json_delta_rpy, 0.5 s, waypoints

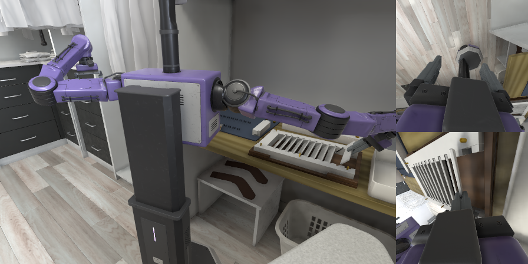R 306 -678 84, 19 58 -79, -19 -77 -61, 5. L 147 535 290, 0 0 -100, 77 -64 0, 94. Base. Camera -672 -415 528, 84 37 -40, 39 -92 -2

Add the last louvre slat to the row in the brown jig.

{"right": {"position": {"x": -1.1, "y": 6.8, "z": -7.2}, "rotation": {"roll": -0.1, "pitch": 0.1, "yaw": -0.1}, "grip": 0.00}, "left": {"position": {"x": 0.4, "y": -0.1, "z": 0.0}, "rotation": {"roll": 0.2, "pitch": 0.1, "yaw": -0.4}}}
